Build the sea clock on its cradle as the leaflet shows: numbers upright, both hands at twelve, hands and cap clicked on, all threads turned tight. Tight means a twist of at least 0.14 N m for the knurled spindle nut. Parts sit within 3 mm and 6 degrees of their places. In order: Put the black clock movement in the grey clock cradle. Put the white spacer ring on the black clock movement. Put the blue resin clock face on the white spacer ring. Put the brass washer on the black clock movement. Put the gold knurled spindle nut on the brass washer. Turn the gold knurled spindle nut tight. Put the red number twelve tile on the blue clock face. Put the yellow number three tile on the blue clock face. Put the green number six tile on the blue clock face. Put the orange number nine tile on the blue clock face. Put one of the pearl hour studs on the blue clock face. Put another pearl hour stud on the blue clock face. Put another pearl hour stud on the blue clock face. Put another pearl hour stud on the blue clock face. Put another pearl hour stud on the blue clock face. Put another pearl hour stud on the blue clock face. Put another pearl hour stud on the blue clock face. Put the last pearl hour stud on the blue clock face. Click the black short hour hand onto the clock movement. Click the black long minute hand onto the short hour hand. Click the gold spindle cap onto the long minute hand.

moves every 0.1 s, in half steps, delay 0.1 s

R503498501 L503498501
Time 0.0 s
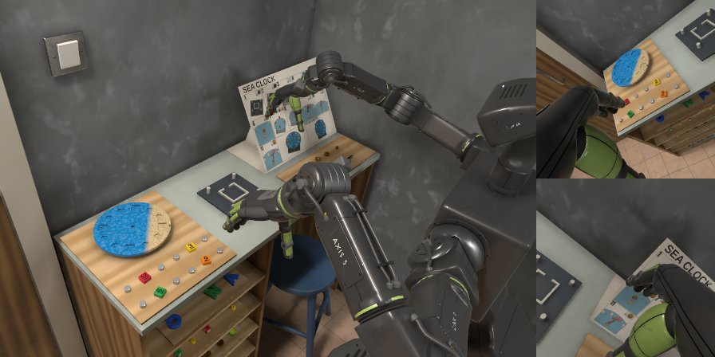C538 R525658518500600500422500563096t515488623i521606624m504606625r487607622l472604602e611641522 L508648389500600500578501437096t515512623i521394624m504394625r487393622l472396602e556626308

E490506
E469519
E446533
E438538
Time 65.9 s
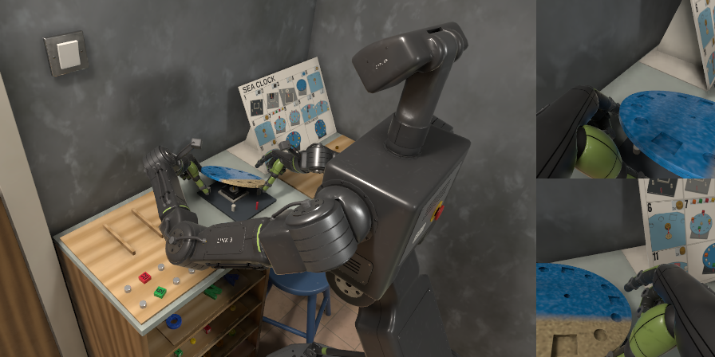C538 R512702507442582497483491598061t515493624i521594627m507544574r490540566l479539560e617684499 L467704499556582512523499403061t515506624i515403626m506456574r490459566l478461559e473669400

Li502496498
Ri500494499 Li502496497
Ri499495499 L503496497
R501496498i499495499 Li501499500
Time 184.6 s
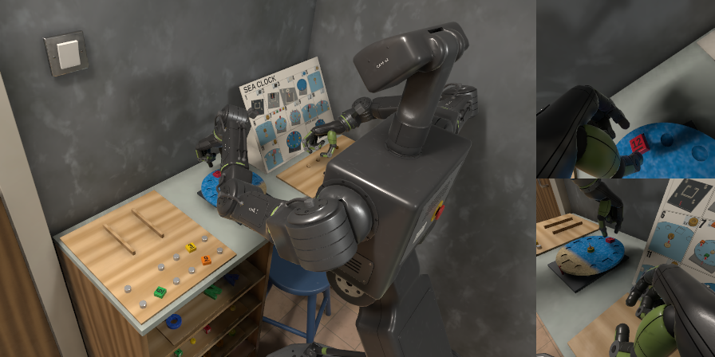C538 R555695529476577440404492527013t517527607i517567608m506543574r490540566l479539560e646631515 L476702515511599490577485438019t515477624i515429625m506457574r490459566l478461560e497662428

hold
L501508493503500500500
L503516490506502499500e492516488
L505520491e490512487
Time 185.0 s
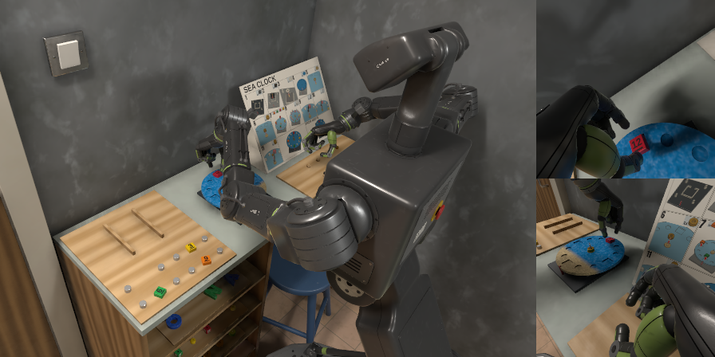C538 R555695529476577440404492527013t517527607i517567608m506543574r490540566l479539560e646631515 L476703515511599490577485438019t515477624i515429625m506457574r490459566l478461560e498663428

L502518494e495502496
L503510497e499498502
hold
L501502496
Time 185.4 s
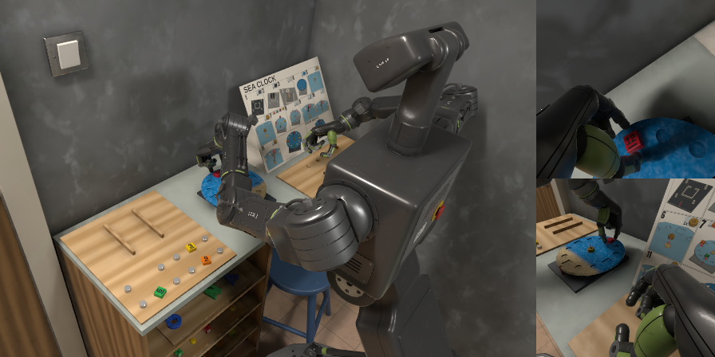C538 R555695529476577440404492527013t517527607i517567608m506543574r490540566l479539560e646631515 L476707514511599492576487437019t515477624i515429625m506457574r490459566l478461560e496665426

hold
Lt500496500i500505500
hold
Lt500496500i500505500
Lt500496500i501506500
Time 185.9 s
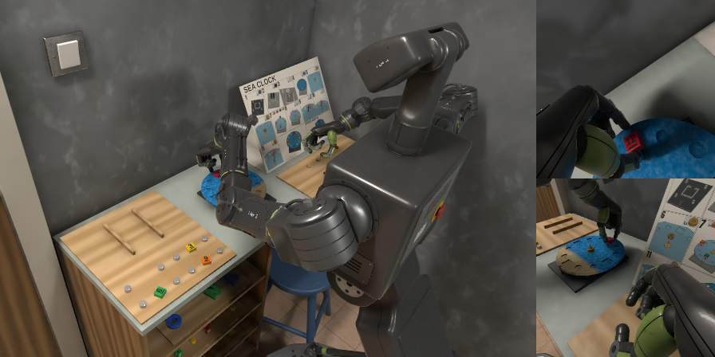C538 R555695529476577440404492527013t517527607i517567608m506543574r490540566l479539560e646631515 L476706514511599492576487437015t515474624i515431626m506457574r490459566l478461560e496665426

Lt500496500i501506500
Lt500496500i500501500
Lt500496500
Lt500498499i501506498l501500499
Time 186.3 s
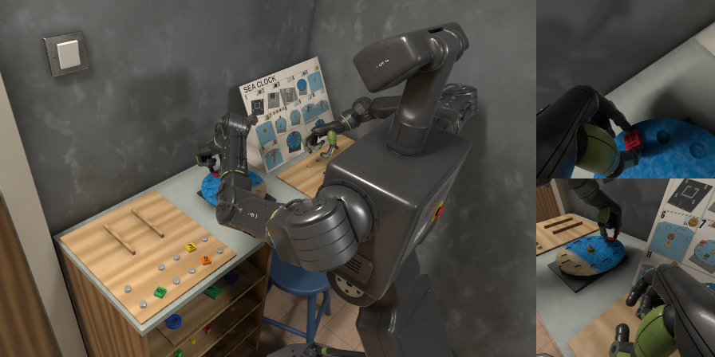C538 R555695529476577440404492527013t517527607i517567608m506543574r490540566l479539560e646631515 L476706514511599493577487437011t515470624i515432626m506457574r490459566l478461560e496665426

Lt500494498i501511497m500500498r500500498l501500498
Lt501490497i502516496m500500497r500500497l501500497
Lt501489497i502517496m500500497
Lm500500497r500500497l501500497
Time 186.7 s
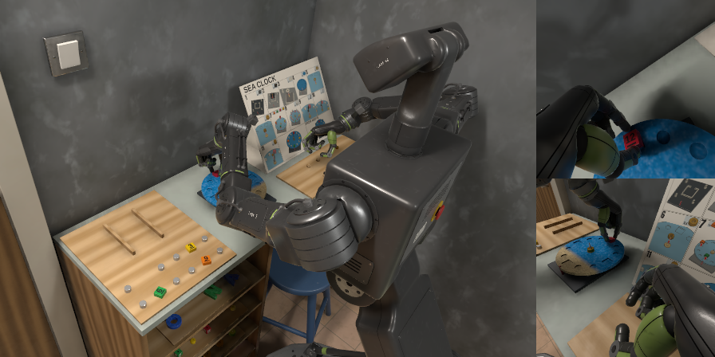C538 R555695529476577440404492527013t517527607i517567608m506543574r490540566l479539560e646631515 L476706515511599493576487437010t515469624i515433626m506456572r490459564l479461558e496665426

Lm500500497r500500497
Lm500500497r500500497l500500498
Lm500500497r500500497l500500498
Lm500500497l500500498
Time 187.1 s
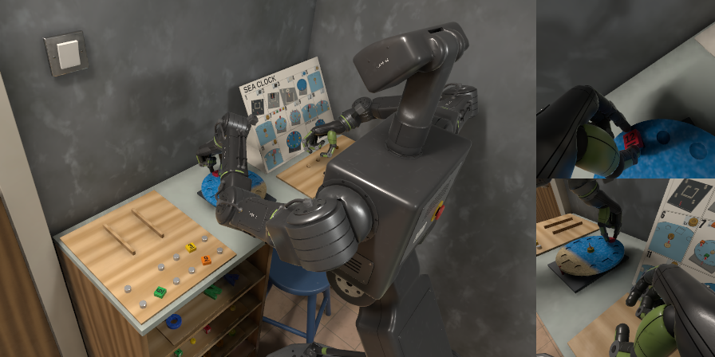C538 R555695529476577440404492527013t517527607i517567608m506543574r490540566l479539560e646631515 L476706515511599493576487437009t515469624i515433626m507456568r490460560l479461555e496665426

Lm500500497r500499497l500499498
Lm500500497l500499498
hold
Lm500499498r499499499l500499499
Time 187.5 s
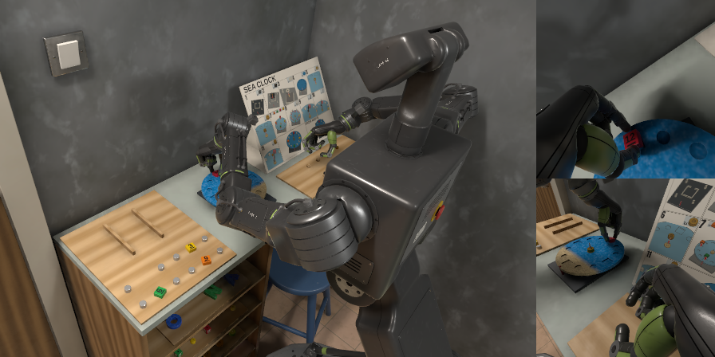C538 R555695529476577440404492527013t517527607i517567608m506543574r490540566l479539560e646631515 L476706515511599493576487437009t515469624i515433626m507456564r491459557l479460552e496665426

Lr499499499l500499499
Ll500499499
Lr500499499
Lr500499499
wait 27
L502500494500500500500
L502494494503502505500e492502494
L505492494507502511500e483506486
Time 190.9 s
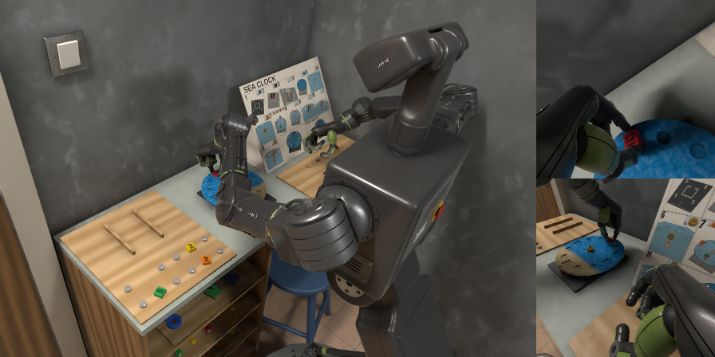C538 R555695529476577440404492527013t517527607i517567608m506543574r490540566l479539560e646631515 L476706514511599493576487437009t515469624i515433626m507455563r490457556l478459551e496666425

L505490494510504516500e480508481
L504492495512506517500t500491498e478506479
L504490495512506517500i502510497e477502481
hold
